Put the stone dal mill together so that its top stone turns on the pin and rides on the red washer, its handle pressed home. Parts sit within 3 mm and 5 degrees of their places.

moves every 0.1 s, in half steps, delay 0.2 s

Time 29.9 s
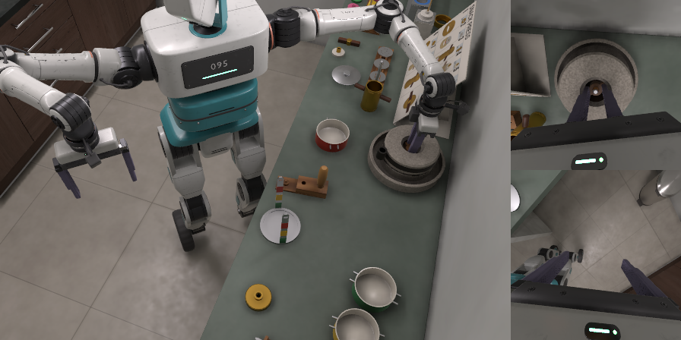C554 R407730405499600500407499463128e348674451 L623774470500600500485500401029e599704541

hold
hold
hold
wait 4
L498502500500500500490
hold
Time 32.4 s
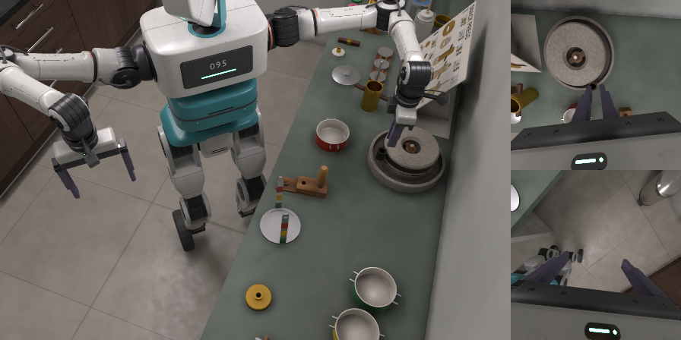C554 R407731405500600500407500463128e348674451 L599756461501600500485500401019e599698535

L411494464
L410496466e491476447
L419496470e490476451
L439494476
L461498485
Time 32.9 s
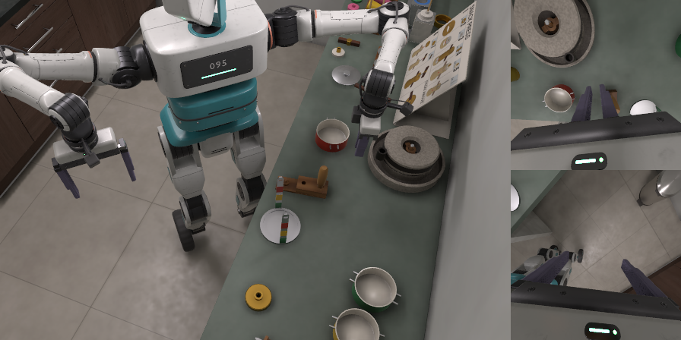C554 R407731405499600500407500463128e348674451 L573755451501600501485501401019e598693521

L482502494
L496500499
hold
hold
hold
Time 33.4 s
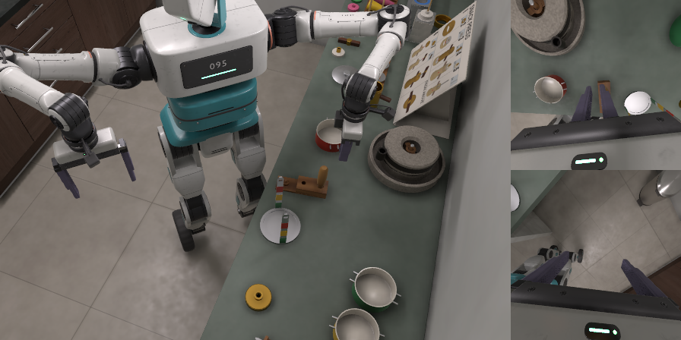C554 R407731405500600500407500463128e348674451 L564755447500600500485501401019e597691514

L488502495500500500531
L473506490
L466508488
L468508487
L470508489
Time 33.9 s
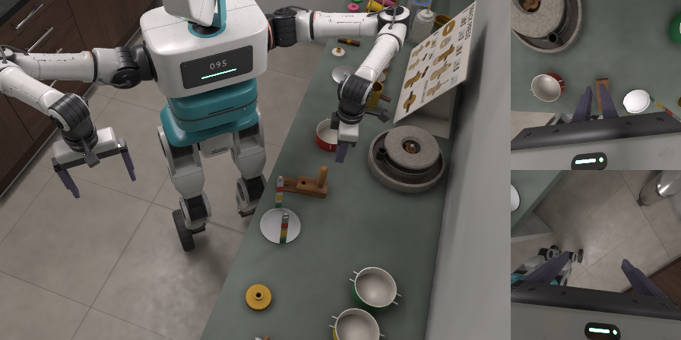C554 R407730405500600500407500463128e348674451 L560755446500600500485500401019e596691512

L470508489
L473514490
L478522493
L486528495
L495536497
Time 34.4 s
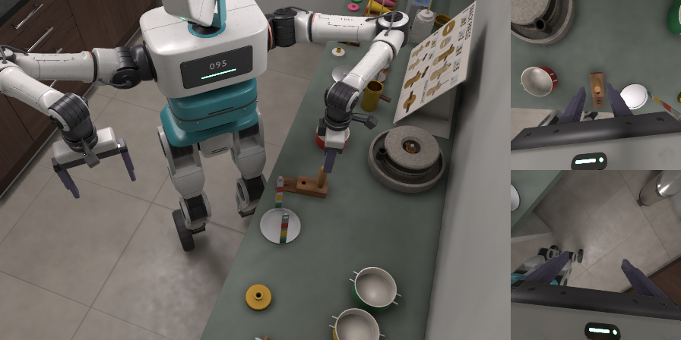C554 R407731405500600500407500463128e348674451 L552759443500600501485501401050e594690505

L500548500
L500560500
L500560502e501518496
L500552500e501514498
L500530500e502510500
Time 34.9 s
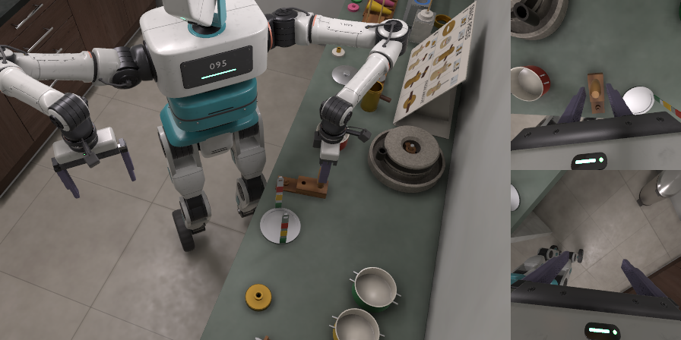C554 R407730405500600500407500463128e348674451 L551770442500600501485501401050e594695503

Le500500500
hold
hold
hold
hold
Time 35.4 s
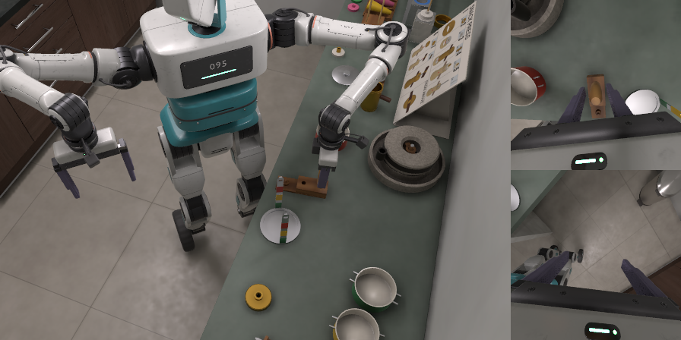C554 R407731405500600500407500463128e348674451 L551777443500600500485500401050e594697502

L502500500500500500460
L500500500500500500460
L500500500500500500460
L500500500500500500460
L500500500500500500473
hold
L500486500
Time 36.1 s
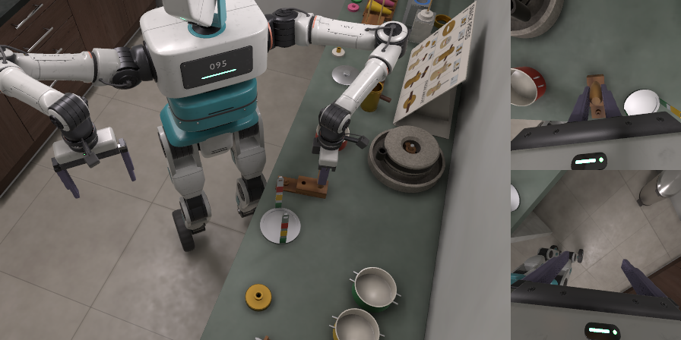C554 R407730405500600500407500463128e348674451 L551777443500600500484500401026e594697502

L500464500
L500438500
L500418500
L504408501
L512404505
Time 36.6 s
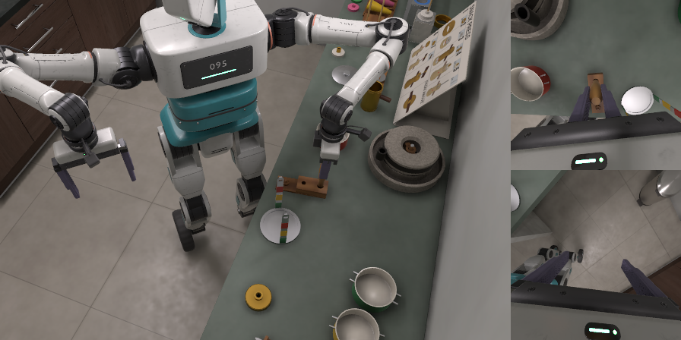C554 R407730405500600500407500463128e348674451 L551767442500600500484500401026e594694503

L535424518
L568460533
L588490542e519510571
L595502545
L595504543
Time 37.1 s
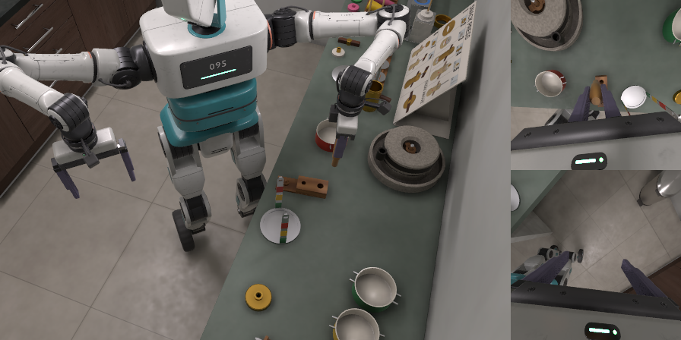C554 R406731405500600500407500463128e348674451 L562748448500600500484500401026e596689512

L593504543
L595502545
L593502545
L579508537
L556516526
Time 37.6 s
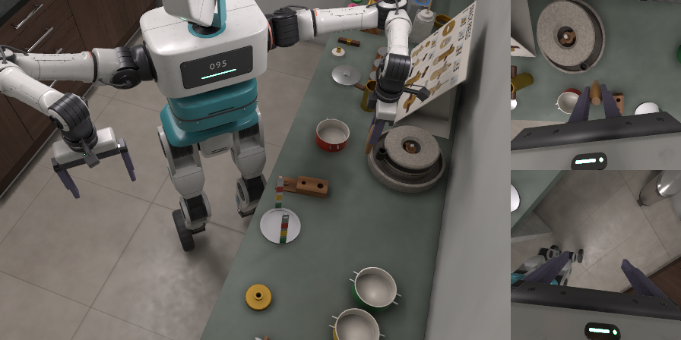C554 R407730405500600500407500463128e348674451 L588749460500600500484500401026e599695531

L532516513
L512508505
L502502501
hold
hold
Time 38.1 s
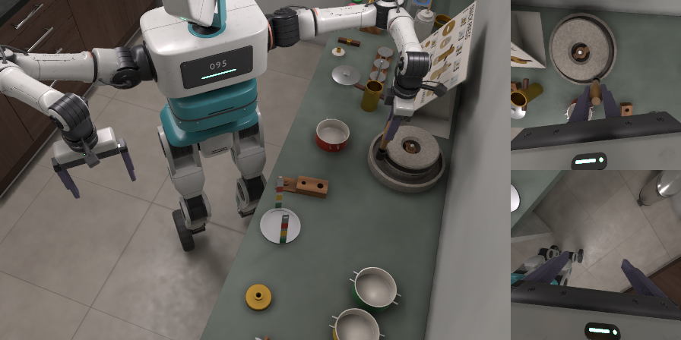C554 R407730405500600500407500463128e348674451 L599752465500600500485500401026e599699538

L500508498
L501516496
L501520498
L500524500
L500532500
L500538500
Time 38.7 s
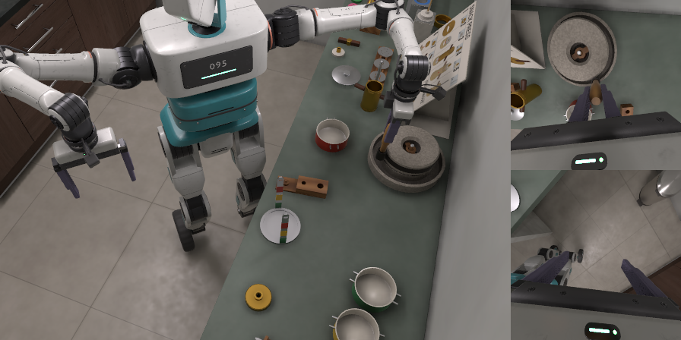C554 R407730405500600500407500463128e348674451 L599754465500600501484501401026e599700538

L500532500
L500526500
L500524500
L500528500
L504528501
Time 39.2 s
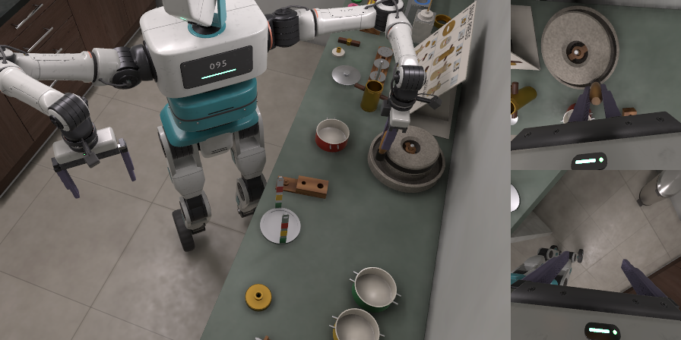C554 R407730405500600500407500463128e348674451 L599763465500600500484500401026e599701539

L504528501
hold
hold
L504514501e499496504
L504504501
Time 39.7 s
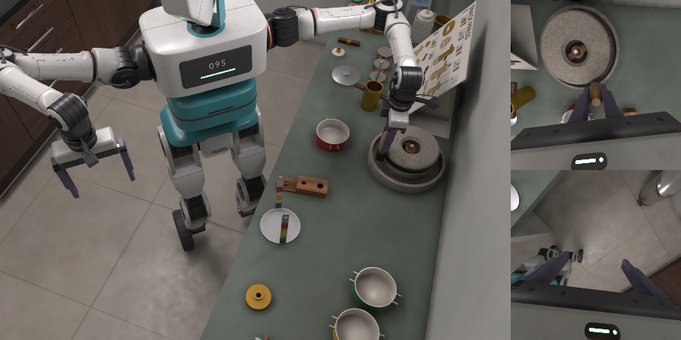C554 R406731406500600500407500463128e348674451 L599763464501600500484500401026e599702539

L504494501
L502488501
L500488502
hold
L498492499
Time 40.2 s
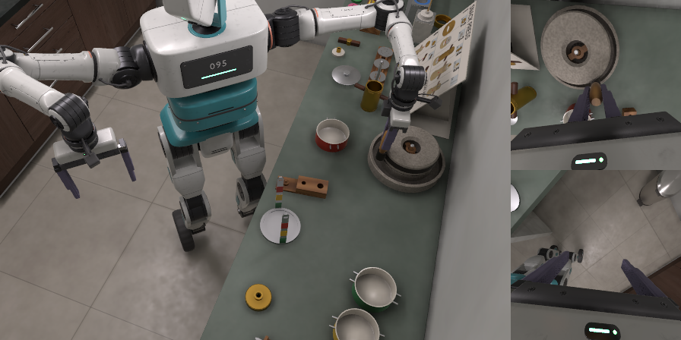C554 R407731405500600500407500463128e348674451 L599763465499600500485500401026e599701540

hold
L498494499500500500534
hold
hold
hold
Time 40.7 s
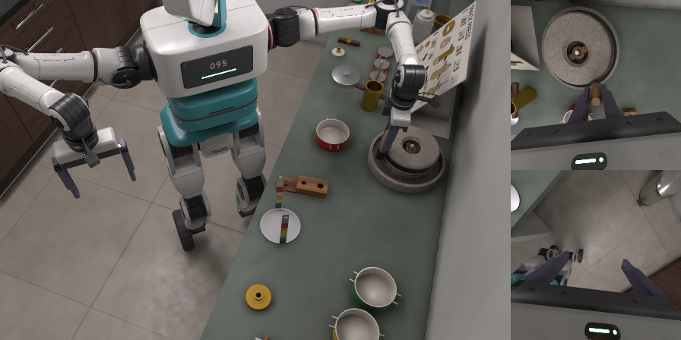C554 R407730405499600500407500463128e348674451 L600762465500600500484500401026e599701540

hold
L500500500
L500496500
L500474500
L500448500
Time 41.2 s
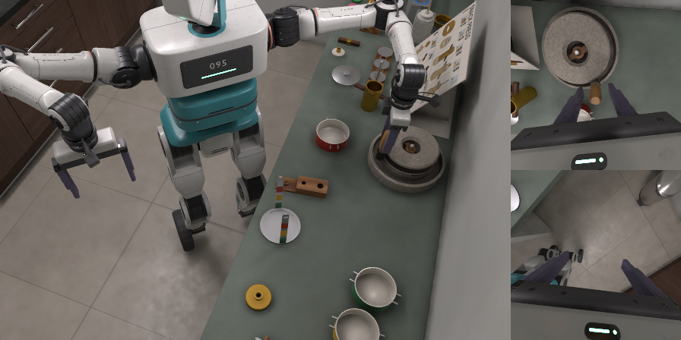C554 R407730405500600500407500463128e348674451 L599761465500600500484500401060e599701539

L500426500
L497412503
L483416514
L469428526
L466450529
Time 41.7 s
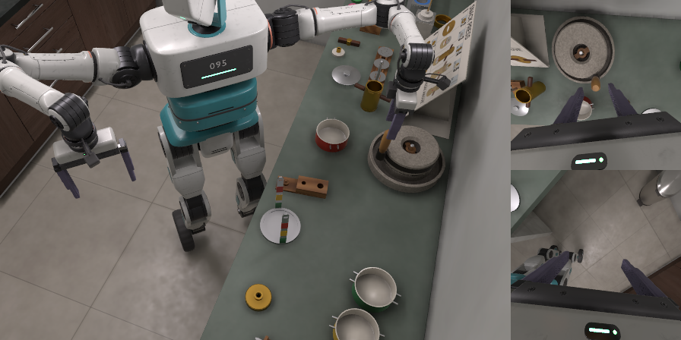C554 R407731405500600500407500463128e348674451 L598743465500600500485500401060e599698538

L471470525
L483486514
hold
hold
hold
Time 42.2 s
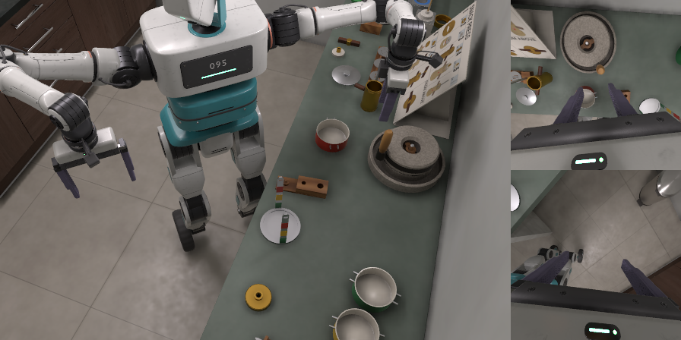C554 R407730405500600500407500463128e348674451 L592733471500600500485500401060e599696540

hold
hold
hold
hold
hold
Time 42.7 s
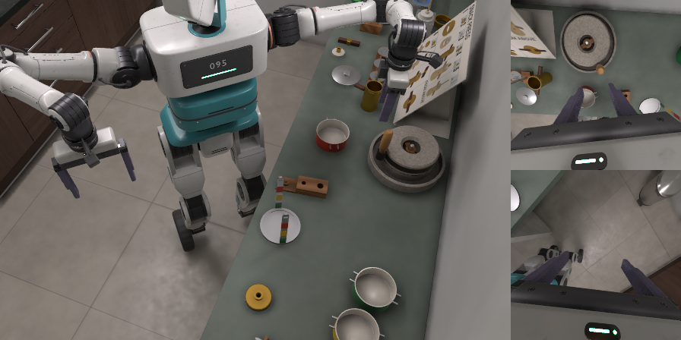C554 R407730405500600500407500463128e348674451 L592733471500600500485500401060e599696539

hold
hold
hold
hold
hold
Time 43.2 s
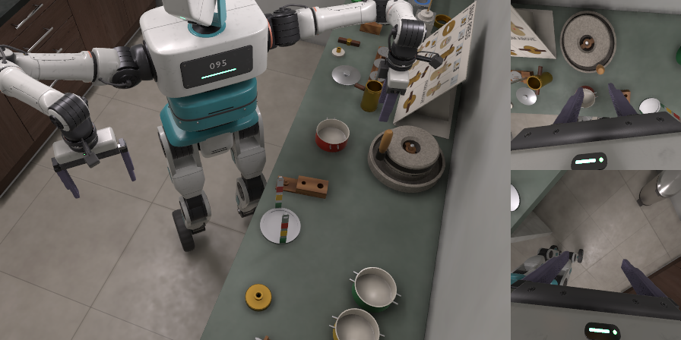C554 R407730405500600500407500463128e348674451 L592733471500600500485500401060e599696539

done
